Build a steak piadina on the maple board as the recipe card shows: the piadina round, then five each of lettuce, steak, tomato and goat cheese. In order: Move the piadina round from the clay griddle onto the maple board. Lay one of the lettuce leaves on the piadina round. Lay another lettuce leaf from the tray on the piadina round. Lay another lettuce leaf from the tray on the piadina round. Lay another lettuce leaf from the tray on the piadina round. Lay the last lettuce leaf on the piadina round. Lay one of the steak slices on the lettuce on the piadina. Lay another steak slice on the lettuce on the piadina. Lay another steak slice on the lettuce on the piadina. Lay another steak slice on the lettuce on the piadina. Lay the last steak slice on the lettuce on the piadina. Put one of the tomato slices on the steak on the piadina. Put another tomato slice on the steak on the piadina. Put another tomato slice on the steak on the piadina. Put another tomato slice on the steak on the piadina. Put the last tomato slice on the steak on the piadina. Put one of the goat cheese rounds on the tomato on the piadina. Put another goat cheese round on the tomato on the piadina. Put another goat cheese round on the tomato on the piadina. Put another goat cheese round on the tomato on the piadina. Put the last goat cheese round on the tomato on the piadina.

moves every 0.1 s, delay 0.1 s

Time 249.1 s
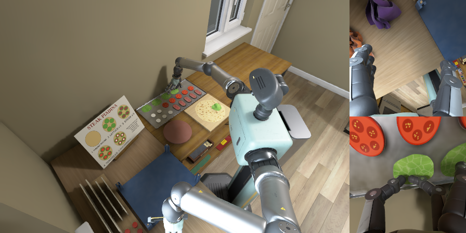C550 R505797582491598515416500445008t500485643i523593637m500511644r477593637e566703528 L499730294499600500498500600126t500576645i523426647m500426647r477426647e565634264

R501494499i500507494m500506501r500506495
Rr500505496
hold
hold
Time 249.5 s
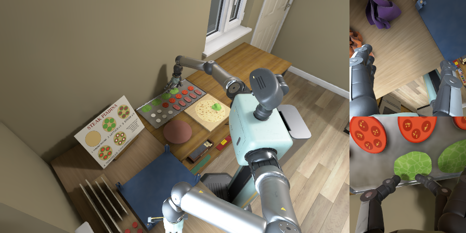C550 R505794582491599515416500445028t500476645i523602630m500522647r477602630e566702528 L499730294499600500498500600126t500576645i523426647m500426647r477426647e565634264

R499503497
R494510494501499500500r500501499
R493514494
R496514496
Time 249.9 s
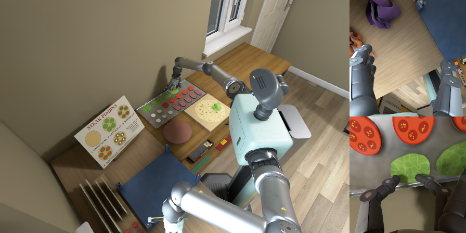C550 R503798581491598515417501445029t500476645i523602630m500522647r477601630e565703527 L499730294499600500498500600126t500576645i523426647m500426647r477426647e565634264

R500509498
Rr500502498
hold
Rt500500501
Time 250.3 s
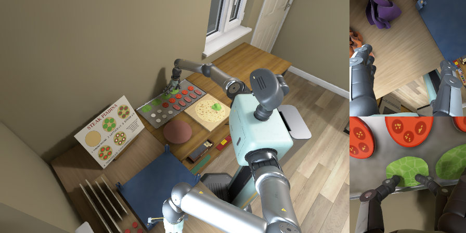C550 R502800581490598515417501445028t500476644i523602630m500522646r477601631e563705526 L499731294499600500498500600126t500576645i523426647m500426647r477426647e565634264

R501503499t500499501
Rt500502501m500497501r500502498
Rt500504500m500496500
Rt500505500
Rt500505500m500495500r500502498
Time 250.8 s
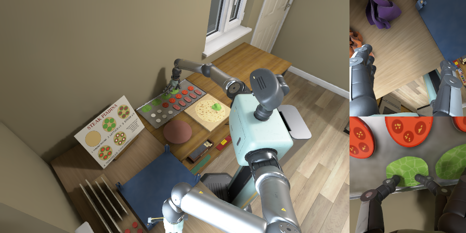C550 R502800581491598516417501445027t500476645i523602630m500521646r477601631e563705526 L499731294499600500498500600126t500576645i523426647m500426647r477426647e565634264

Rt500505500
R500504498499499500500t500505500m500496500
Rt500505500m500496500
Rt500506500m500496500
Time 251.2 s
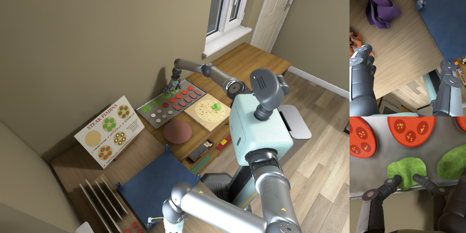C550 R503800581492598516417502444020t500479645i523602630m500517646r477600631e562705526 L499730294499600500498500600126t500576645i523426647m500426647r477426647e565634264

Rm500496500
Rt500506499m500496500
Rt500506499m500495500
Rt500506499
